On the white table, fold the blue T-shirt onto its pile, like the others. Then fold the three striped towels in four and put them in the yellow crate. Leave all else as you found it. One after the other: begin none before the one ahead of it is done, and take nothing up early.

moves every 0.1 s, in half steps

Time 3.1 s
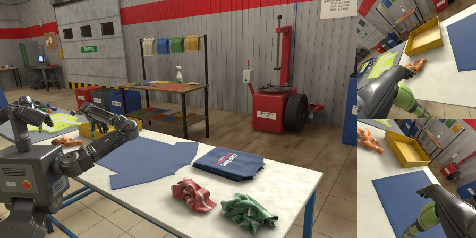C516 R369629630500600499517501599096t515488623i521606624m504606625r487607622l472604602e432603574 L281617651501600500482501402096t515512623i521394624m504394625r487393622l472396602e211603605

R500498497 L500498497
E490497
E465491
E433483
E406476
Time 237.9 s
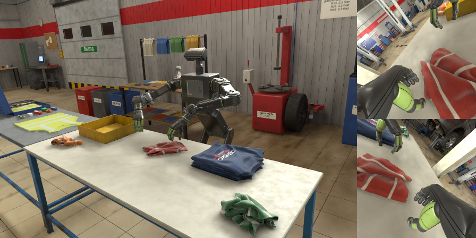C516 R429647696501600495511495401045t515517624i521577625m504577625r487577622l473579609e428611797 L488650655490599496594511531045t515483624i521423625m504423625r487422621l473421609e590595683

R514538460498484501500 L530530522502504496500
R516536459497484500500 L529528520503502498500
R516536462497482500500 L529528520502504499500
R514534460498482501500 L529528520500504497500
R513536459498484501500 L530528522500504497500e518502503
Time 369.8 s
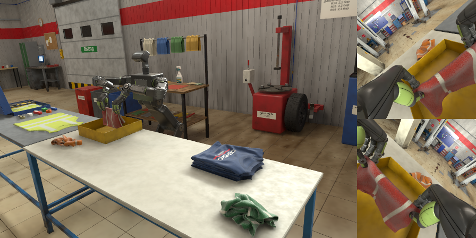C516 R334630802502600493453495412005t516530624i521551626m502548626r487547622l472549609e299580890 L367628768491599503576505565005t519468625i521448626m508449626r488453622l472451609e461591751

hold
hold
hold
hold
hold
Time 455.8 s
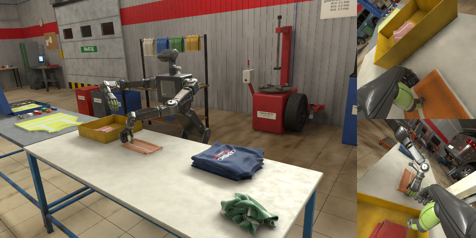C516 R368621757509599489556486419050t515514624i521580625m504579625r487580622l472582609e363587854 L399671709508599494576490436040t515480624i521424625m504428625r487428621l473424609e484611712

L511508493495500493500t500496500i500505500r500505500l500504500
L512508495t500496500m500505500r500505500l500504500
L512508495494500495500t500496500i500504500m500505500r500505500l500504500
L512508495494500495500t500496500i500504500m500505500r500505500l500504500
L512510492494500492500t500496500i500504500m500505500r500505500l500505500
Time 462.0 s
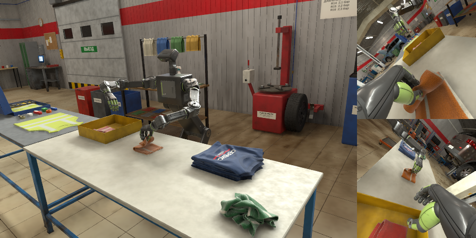C516 R368621757509599489556486419050t515514624i521580625m504579625r487580622l472582609e363587854 L437656677472594518572533439001t516463625i521446626m503448626r487453622l472450610e522613700

L525518482504498508500
L523520485503498505500
L519522487503500505500
L519520487503500505500
L519522487502500504500
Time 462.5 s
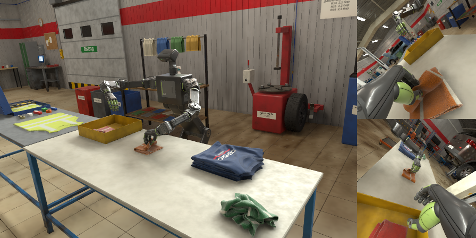C516 R368621757509599489556486419050t515514624i521580625m504579625r487580622l472582609e363587854 L443662672466592520570539441001t516463625i521446626m503448626r487453622l472450610e522616701

L519520487502500504500
L514510493502500504500
hold
L502498501
hold
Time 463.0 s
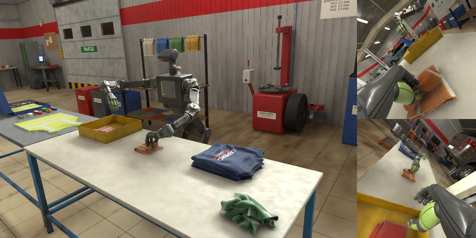C516 R369621757508599489556486419050t515514624i521580625m504579625r487580622l472582609e363587854 L445664671464591521570541441001t516463625i521446626m503448626r487453622l472450610e521617701

hold
hold
hold
L500498503
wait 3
Lt503468484i498519491m501508495r500497500l499498500
L504496501t500491496i500499499m501492500r499485502l497488502
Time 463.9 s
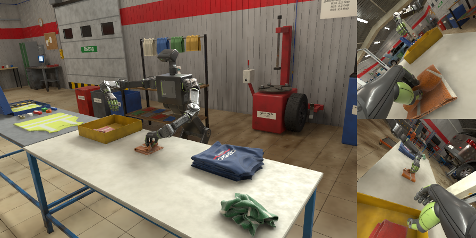C516 R369621757509599489556486419050t515514624i521580625m504579625r487580622l472582609e363587854 L444664671465591521570541441001t517463625i523446626m503448626r487452622l472450610e520617701

L504496501498500499500t498517500i499480500m501476500r499470501l499469501
L503496500t498528500i498471500m501472500r500471500l501468499
L503496500t499531500i498475498m501480499r502483498
L503496500t500516500i498487499m500489499r501490498l502490498
Lt500505500
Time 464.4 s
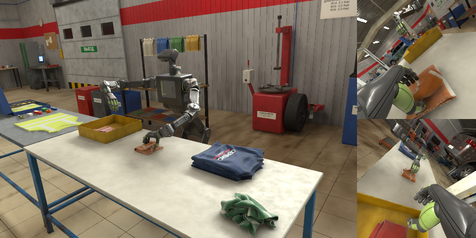C516 R369621757509599489556486419050t515514624i521580625m504579625r487580622l472582609e363587854 L445664670465591521570540441059t515491624i521416625m504418625r488419622l472415609e521617701

L504496501498500499500t500499500
L504496501
hold
L503496500498500499500
L503494500
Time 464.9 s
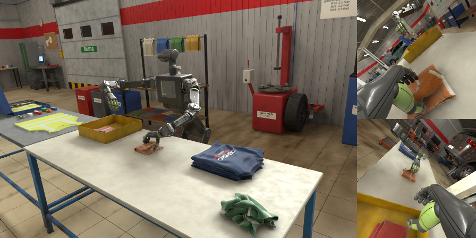C516 R369621757508599489556486419050t515514624i521580625m504579625r487580622l472582609e363587854 L445664670466592520570539440060t515491624i521415626m504416625r487416621l472413609e521616701

L504494501498500499500
L504494501497500497500
L504494501497500497500
L504494498497500497500
hold
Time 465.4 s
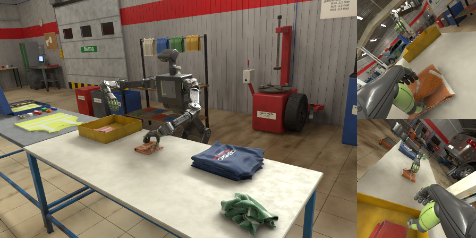C516 R369621757508599489556486419050t515514624i521580625m504579625r487580622l472582609e363587854 L446663669468593518571536439060t515491624i521415626m504416625r487416621l472413609e522616700

L503492500498500496500
L500484503495500493500e505484494
L499476504494500492500e509480492
L499472504495500491500
L499470504495500491500
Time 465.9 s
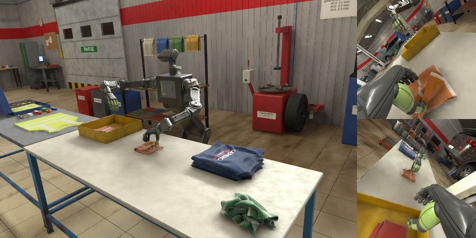C516 R369621757509599489556486419050t515514624i521580625m504579625r487580622l472582609e363587854 L446659669474596514573529438060t515491624i521415626m504416625r487416621l472413609e524612699

L499472504495500491500
L499472504493500489500
L497472503493500489500
L497474503495500491500
L500482503
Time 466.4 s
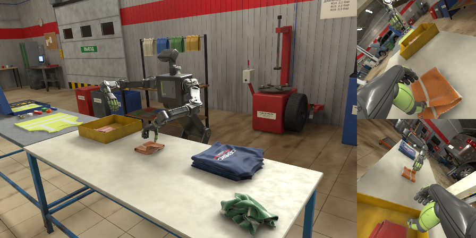C516 R369621757508599489556486419050t515514624i521580625m504579625r487580622l472582609e363587854 L446652670484598509576518437060t515491624i521415626m504415625r487416621l472413609e524607698

hold
hold
hold
hold
hold
R521508478499496502500 L511484506500490500500
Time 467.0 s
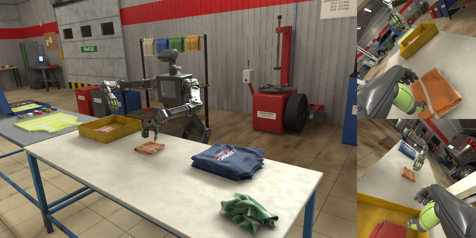C516 R369621757509599489556486419050t515514624i521580625m504579625r487580622l472582609e363587854 L446651670484598508576518437060t515491624i521415626m504415625r487416621l472413609e524607697

R538518454497492503500 L521472509501478498500
R548520446497492503500 L529466509501474498500
R545518446499492502500 L529466509503472500500
R543520448499492502500 L525466510503472500500
R543522448496492502500 L524466512502474501500e555482506
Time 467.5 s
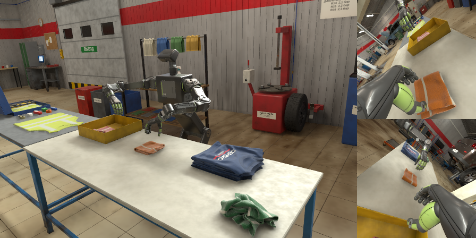C516 R380627743508599488563486423050t515514624i521580625m504579625r487580622l472582609e363590841 L452643672484598506589517457060t515491624i521415626m504415625r487416621l472413609e541605698

R543522448496490502500 L524466512502474501500e553478508
R543520448496490502500 L525466510501474498500
R543520448496492502500 L525466510501474498500
R542522449497492503500e513508443 L525466510503472500500
R542522452499494502500e515506445 L520472514502474501500
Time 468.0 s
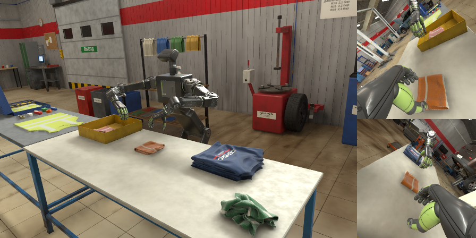C516 R392633728507599486569485429050t515514624i521580625m504579625r487580622l472582609e366593825 L459634674483598503597518481060t515491624i521415626m504415625r487416621l472413609e555599701

R541522456497496500500e515508450 L516478516500478500500
R540522458 L513480516500478500500
R539522459497498500500 L513480516500478500500
R539524459497498500500 L514482517500478500500
R539524459497498500500 L514482517500476500500
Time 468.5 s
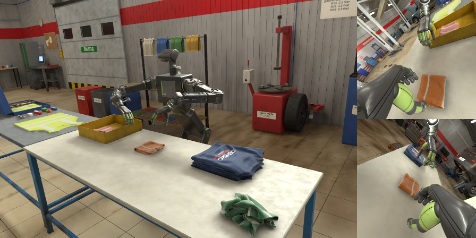C516 R403640715508599485571484432050t515514624i521580625m504579625r487580622l472582609e371596812 L463629677482598500598518502060t515491624i521415626m504415625r487416621l472413609e564595705

R540522458497498500500 L513480519500476500500
R540522458497498500500 L512480517500478500500
R540524458497498500500 L513480516498478499500
R540524458497496500500e534508450 L514480517500478500500
R539522459 L513480519500478500500
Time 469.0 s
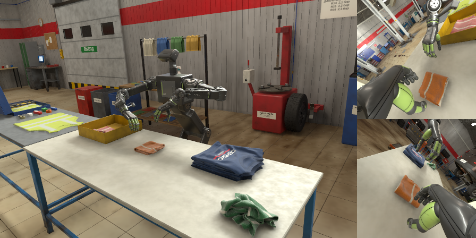C516 R415647703508598483573483434050t515514624i521580625m504579625r487580622l472582609e379600800 L467624681483598496595518524060t515491624i521415626m504415625r487416621l472413609e570591708

R539522459497498500500 L513482516500478500500
R539524459497498500500 L513482516500478500500
R540522458 L513480516500476500500
R540522458499498502500 L512478517500476500500
R538522461497496500500 L512480517500478500500
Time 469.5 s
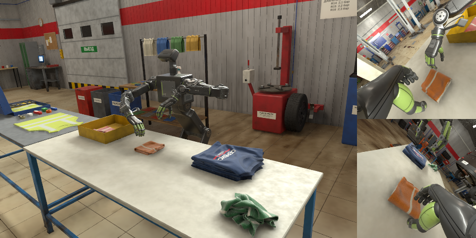C516 R426654691508598483574482436050t515514624i521580625m504579625r487580622l472582609e391604787 L470619685484598492588518544060t515491624i521415626m504415625r487416621l472413609e574589711

R522524477497498500500 L508488512
R507526495
R499526502
R497526503
R499526504
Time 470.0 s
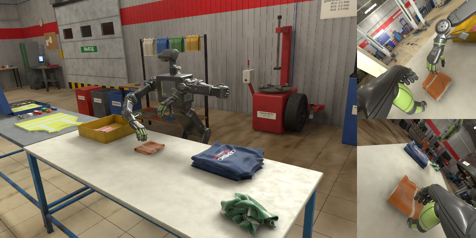C516 R429662687509598482575482436050t515514624i521580625m504579625r487580622l472582609e397609784 L471618686484598491585518549060t515491624i521415626m504415625r487416621l472413609e574589711

R500524503
R500514503
hold
hold
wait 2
R499496504 L499498504
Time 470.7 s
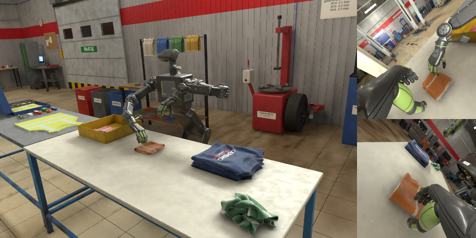C516 R429666687509598482575481436050t515514624i521580625m504579625r487580622l472582609e398611784 L471618686484598491586518549060t515491624i521415626m504415625r487416621l472413609e574589711

R498496506 L498498506
hold
hold
hold
R500508503e505498497
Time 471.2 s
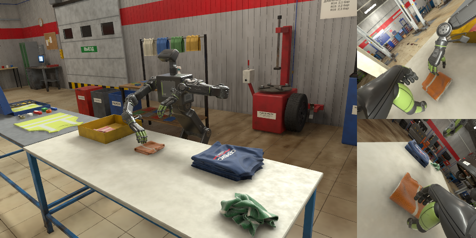C516 R428665688509598482575482436050t515514624i521580625m504579625r487580622l472582609e397611784 L471618686484598491586518549060t515491624i521415626m504415625r487416621l472413609e574589711

R500518503
R500522503
R500522503
R499522504
R499520504
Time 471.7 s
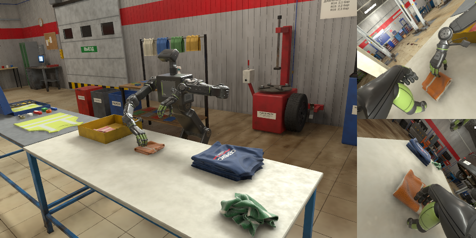C516 R428672688509598482575481436050t515514624i521580625m504579625r487580622l472582609e400613784 L471618686484598491586518549060t515491624i521415626m504415625r487416621l472413609e574589711

R500512503
hold
hold
hold
R502506501t500505500i500495500m500495500r500495500l500496500
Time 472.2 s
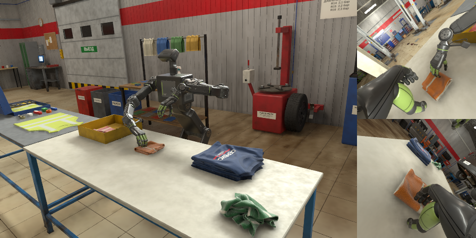C516 R428672688509598482575481436050t515514624i521580625m504579625r487580622l472582609e401613783 L471618686484598491586518549060t515491624i521415626m504415625r487416621l472413609e574589711

R503504500497500497500
R504504498497500495500i500495500m500495500r500495500l500496500
R503504500497500495500t500504500i500495500m500495500r500494500l500496500
R504504501495500496500t500504500i500495500m500495500r500494500l500496500
R506504499495500496500t500504500i500495500m500495500r500494500l500496500
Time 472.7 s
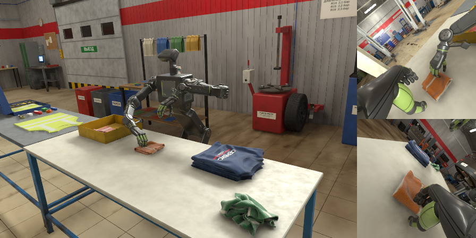C516 R430672687512597479574477437037t515520624i521572625m504572625r487571622l472575609e401615783 L471618686484598491586518549060t515491624i521415626m504415625r487416621l472413609e574589711

R506506499495500493500t500504500i500495500m500495500r500494500l500495500
R506506499494500492500t500504500i500495500m500495500r500494500l500495500e506506499
R506506499494500492500t501504500i500495500m500496500r500494500l500495500
R503506500494500492500t501503500i500495500m500496500r500494500l500495500
R504506501494500492500t501503500i500495500m500496500r500494500l500494500
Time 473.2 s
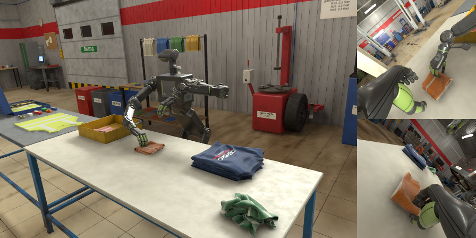C516 R431672685518595473572469439023t515526624i521564625m504564625r487562622l472567609e402616784 L471618686484598491586518549060t515491624i521415626m504415625r487416621l472413609e574588711

R504506501494500492500t500503500i500495500m500496500r500494499l500494500e504508501
R506508499t500503501i500495500m500496501r500494499l501494500
R506508499498500499500t500503501i500495500m500496501r500494500l501494500
R506508499t500504500i499494499m500495500r500495500l500494500
R506512499i499493500m500494500r500494500l500494500
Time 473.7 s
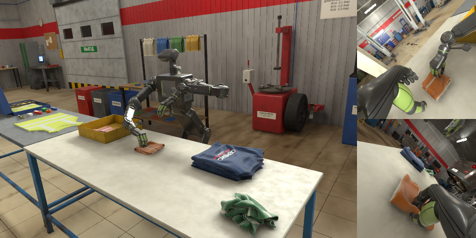C516 R432672684522593470571464440015t514529625i521559626m504558626r487554622l473558610e403617783 L471618686484598491586518549060t515491624i521415626m504415625r487416621l472413609e574589711

R506512499t501502500i500493500m500494500r500494499l500494500
R506512499i500498499m500493499r500494499l500494500
Rm500493499l500495500
Rm500493499
R502516504t501513497i500493498m500497498
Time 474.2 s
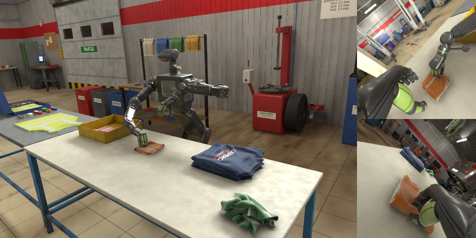C516 R433672683522593470571464440013t515526625i521557626m503553627r487548622l472549610e404617782 L471618686484598491586518549060t515491624i521415626m504415625r487416621l472413609e574589711

Rt503527492i499485496m501493496
Rt504538485i498479492m501490494
Rt504538482i498478490m501489494
Ri497479490m501488494
Rt503536482
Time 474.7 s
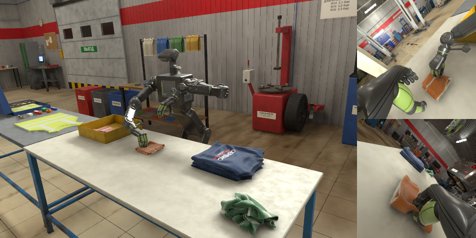C516 R434672683522593470571464440004t516534624i522553626m502552625r487547621l472549610e405617782 L471618686484598491586518549060t515491624i521415626m504415625r487416621l472413609e574589711

Ri497478490
Rt505536483i498477490m503487495
hold
Rt504538482i497477489m504487494
R498510506i497477489
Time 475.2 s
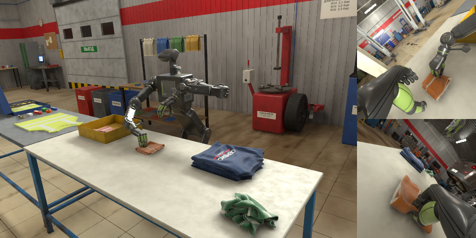C516 R434672683522593470571463440003t516533624i522552626m504551626r487547621l472549610e405617782 L471618686484598491586518549060t515491624i521415626m504415625r487416621l472413609e574589711

R503492503503500503500m501486493
R507472501506500505500t503539481e488474495
R511456499506500505500e485464493
R514450499505500507500e488462493
R516444503505500507500e487460494
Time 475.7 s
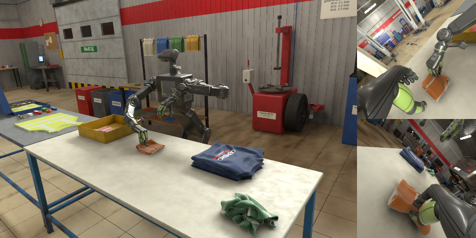C516 R436665682518595474573469438003t517533625i521552626m507551626r487547621l472549610e401611781 L471618686484598491586518549060t515491624i521415626m504415625r487416621l472413609e574589711

R518442510506500505500e483456496
R518442513506500505500
R518444513506500505500
R519444511507500504500
R517446514509500505500
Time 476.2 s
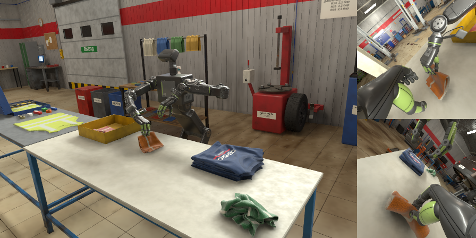C516 R440650685513597479574477437003t517533625i521551626m507550626r487547621l472549610e397598781 L471618686484598491586518549060t515491624i521415626m504415625r487416621l472413609e574589711

R511448522507498504500
R503450531504498501500e478458511
R496452536504500501500
R496452536506500499500
R499452536506498499500
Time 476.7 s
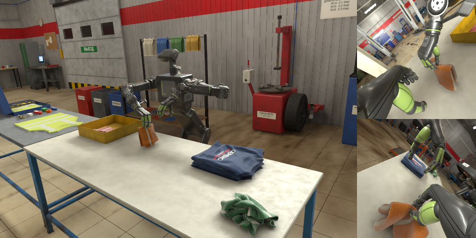C516 R441637692511598485575482436003t517533625i521551626m507550626r487547621l472549610e391587784 L471618686484598491586518549060t515491624i521415626m504415625r487416621l472413609e574589711

R500452534506498499500
R499452533504500501500
R498452534504500501500
R498452534506498499500
R497456532506498499500e491468514
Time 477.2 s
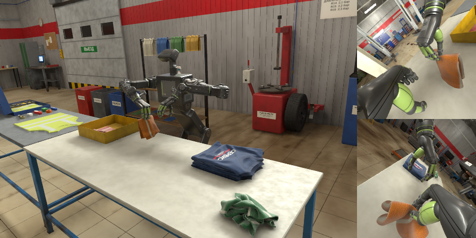C516 R440624701511599490575485436003t517532625i521551626m507550626r487547621l472549610e386579789 L471618686484598491586518549060t515491624i521415626m504415625r487416621l472413609e574589711

R499472520
hold
hold
hold
R499498504
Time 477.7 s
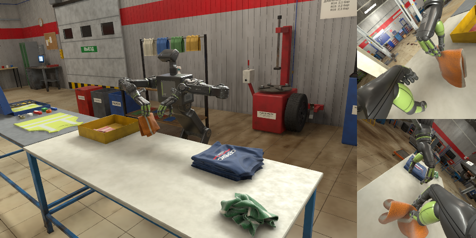C516 R440621703511599491576486436003t517532625i521551626m507550626r487547621l472549610e385576791 L471618686484598491586518549060t515491624i521415626m504415625r487416621l472413609e574589711

hold
hold
hold
hold
hold
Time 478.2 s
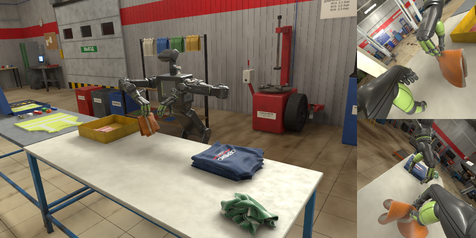C516 R440621703511599491576486436003t517532625i521551626m507550626r487547621l472549610e385576791 L471618686484598491586518549060t515491624i521415626m504415625r487416621l472413609e574589711

hold
hold
hold
hold
hold
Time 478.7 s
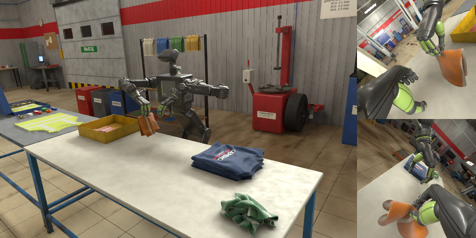C516 R440621703511599491576486436003t517532625i521551626m507550626r487547621l472549610e385576791 L471618686484598491586518549060t515491624i521415626m504415625r487416621l472413609e574589711

hold
hold
hold
hold
hold
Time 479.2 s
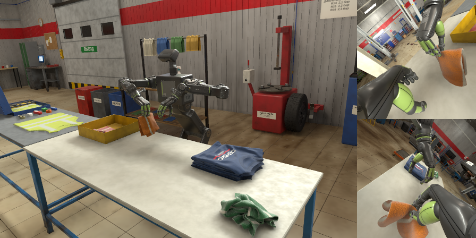C516 R440621703511599491576486436003t517532625i521551626m507550626r487547621l472549610e385576791 L471618686484598491586518549060t515491624i521415626m504415625r487416621l472413609e574589711

hold
hold
hold
hold
hold
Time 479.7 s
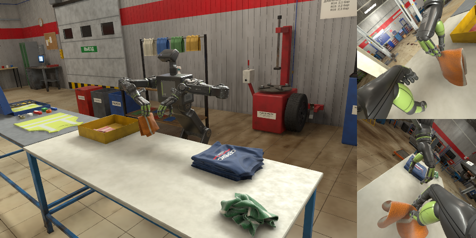C516 R440621703511599491576486436003t517532625i521551626m507550626r487547621l472549610e385576791 L471618686484598491586518549060t515491624i521415626m504415625r487416621l472413609e574589711

hold
hold
hold
hold
hold
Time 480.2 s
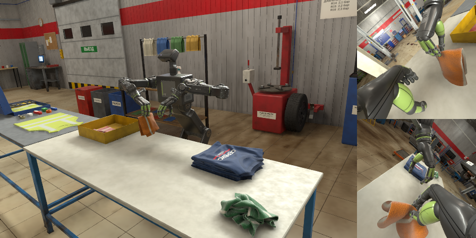C516 R440621703511599491576486436003t517532625i521551626m507550626r487547621l472549610e385576791 L471618686484598491586518549060t515491624i521415626m504415625r487416621l472413609e574589711

hold
hold
R483488533502500501500
R465478564503500503500
R458472579
